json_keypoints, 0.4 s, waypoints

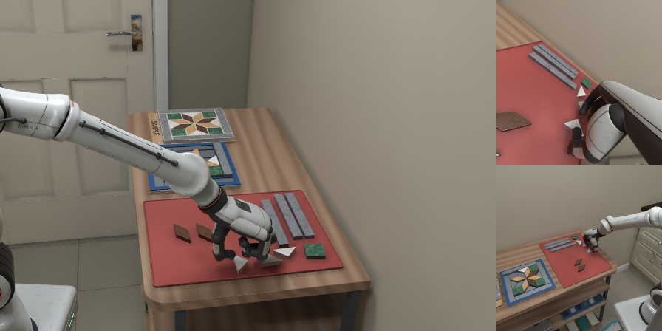R 570 197 24, 0 0 -100, 97 24 0, 18, tips 24 39 155, 24 94 157, 9 62 105, -14 57 94, -31 55 85. Base. Camera 520 -858 891, 4 86 -50, 100 -1 6
{"arm": {"points": [570.1, 196.2, 144.4, 552.0, 192.1, 24.3, 588.5, 201.1, 24.4], "thumb": [24.1, 39.3, 154.8], "index": [24.0, 94.4, 156.7], "middle": [8.6, 61.9, 105.4], "ring": [-14.0, 56.9, 93.6], "little": [-30.5, 55.4, 84.8]}, "base": [0.0, 0.0, 0.000]}

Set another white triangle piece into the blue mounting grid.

{"arm": {"points": [570.4, 197.1, 128.6, 552.3, 192.7, 8.6, 589.0, 201.7, 8.7], "thumb": [24.0, 38.4, 155.1], "index": [23.7, 94.2, 156.7], "middle": [8.3, 62.2, 105.1], "ring": [-14.0, 56.9, 93.7], "little": [-29.9, 55.4, 84.5]}, "base": [0.0, -0.1, 0.000]}
